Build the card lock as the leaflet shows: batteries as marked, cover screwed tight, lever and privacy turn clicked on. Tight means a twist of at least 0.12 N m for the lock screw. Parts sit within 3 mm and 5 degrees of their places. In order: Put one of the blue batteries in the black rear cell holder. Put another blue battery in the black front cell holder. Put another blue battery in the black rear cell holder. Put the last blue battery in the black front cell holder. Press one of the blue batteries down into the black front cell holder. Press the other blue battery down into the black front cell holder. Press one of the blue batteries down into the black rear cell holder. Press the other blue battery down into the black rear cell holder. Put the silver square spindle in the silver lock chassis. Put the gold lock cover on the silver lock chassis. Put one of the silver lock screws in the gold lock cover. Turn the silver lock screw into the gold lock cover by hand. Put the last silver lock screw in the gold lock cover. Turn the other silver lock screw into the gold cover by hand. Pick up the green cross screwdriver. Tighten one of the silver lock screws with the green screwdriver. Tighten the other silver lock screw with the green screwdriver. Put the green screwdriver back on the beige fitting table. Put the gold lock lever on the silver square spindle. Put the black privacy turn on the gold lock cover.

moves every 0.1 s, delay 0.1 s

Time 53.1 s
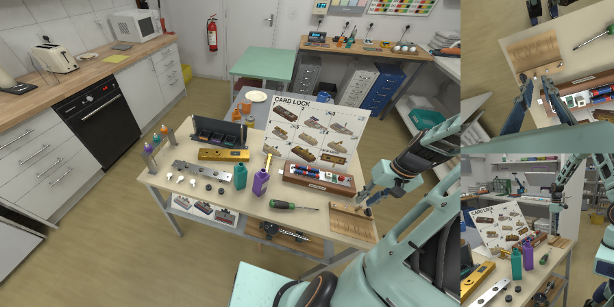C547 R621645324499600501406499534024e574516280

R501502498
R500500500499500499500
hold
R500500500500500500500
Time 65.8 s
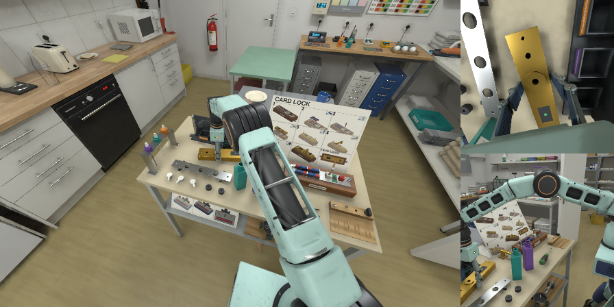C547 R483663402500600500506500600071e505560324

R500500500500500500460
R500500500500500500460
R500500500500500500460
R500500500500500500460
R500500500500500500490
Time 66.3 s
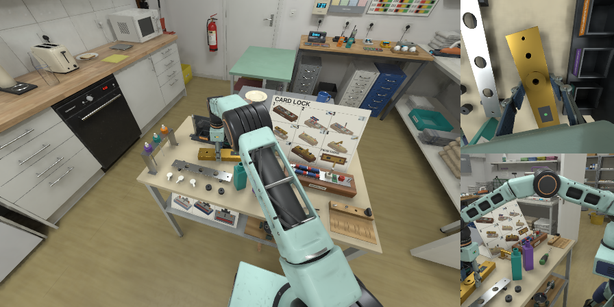C547 R483663402500600500506500600059e505560324

R500500500500500500490
R500497500500500500490
R500491500
R500482500
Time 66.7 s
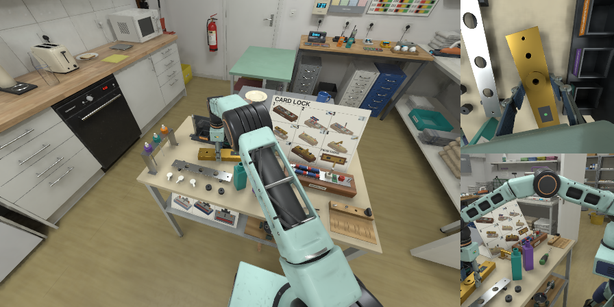C547 R483663402500600500506500600059e505559324

R500475500
R500470500
R500467500
R501467499
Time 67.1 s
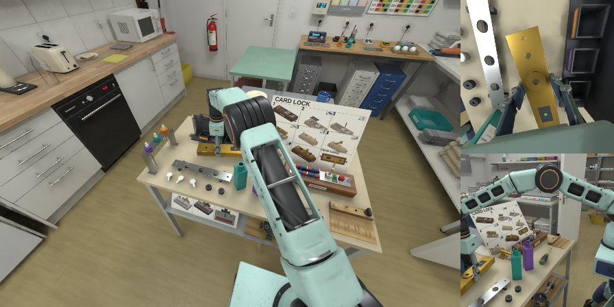C547 R483652402500600500506500600059e505554322

R501466499500499499500
R504462498500497499500
R510454495500493500500
R516451491500489500500
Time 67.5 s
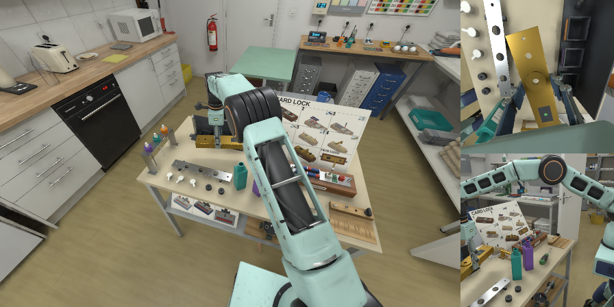C547 R484637402500600500504500600059e507548319

R521455489500485500500
R527468486499480500500
R535483482499475500500
R540494479499471500500
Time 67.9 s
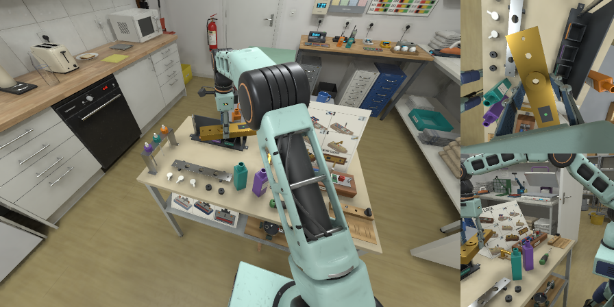C547 R493619397500600501481499598059e514534312

R543498477499470499500
R544499477499469499500
R544499477500468499500
R543499478500469500500
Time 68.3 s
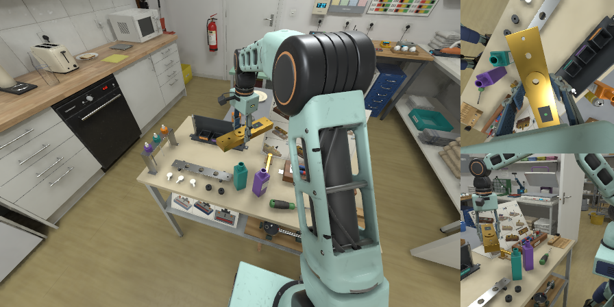C547 R509617388500600501444500583059e525523303

R542499478499469500500
R543499478499469499500
R543499478499469499500
R542499477499469500500
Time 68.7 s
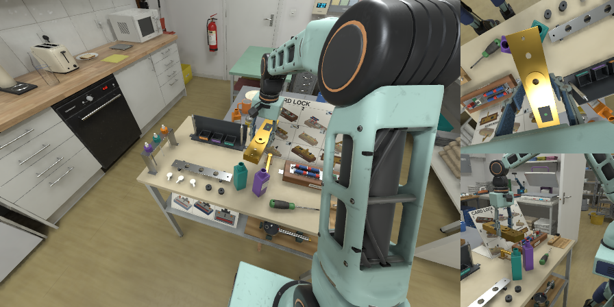C547 R528617378500600501412499547059e535515295

R544499478500469500500
R544499478500469499500
R543499478500469499500
R542499478499470500500
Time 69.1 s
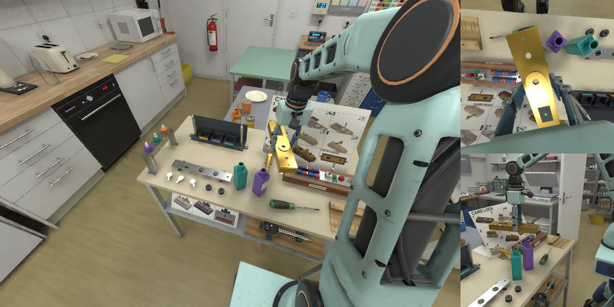C547 R550617367500600501400500494059e543511287

R543499478499469500500
R543499478500469499500
R543500478500469499500
R543499478500469500500
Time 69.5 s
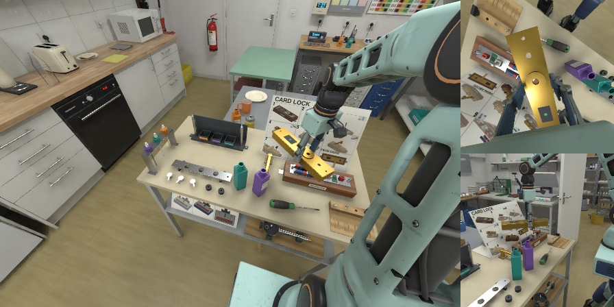C547 R569617357500600501414500449059e550508280

R543499478500469500500
R542502478500470499500
R538507480500472499500
R530517485499478499500
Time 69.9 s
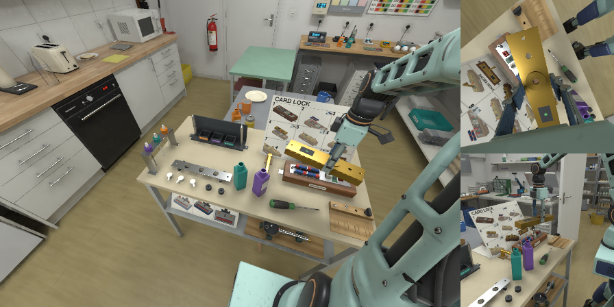C547 R588618347500600501446501416059e556508275

R518529491499487500500
R508531496500494500500
R502525499
R500513500
